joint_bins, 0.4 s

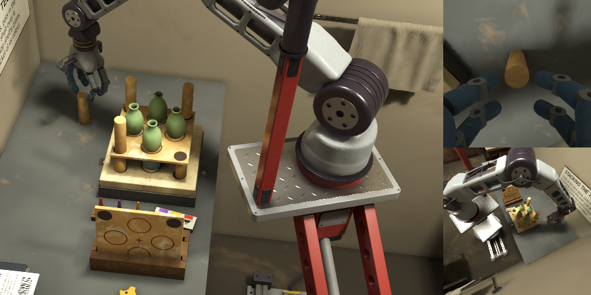R joints -45 62 72 0 45 9, 714 489 868, 1 0 -100, 81 59 1, 37, tips 19 -27 147, 18 27 147, -18 27 146, -18 -27 147. Torso joints 511. Base. Camera -679 616 2054, 66 -25 -70, -27 -96 9

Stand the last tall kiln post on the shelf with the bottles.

128 133 127 128 124 128 45 128 133 128 128 124 128 128 123 128 128 133 128 128 128 128 128
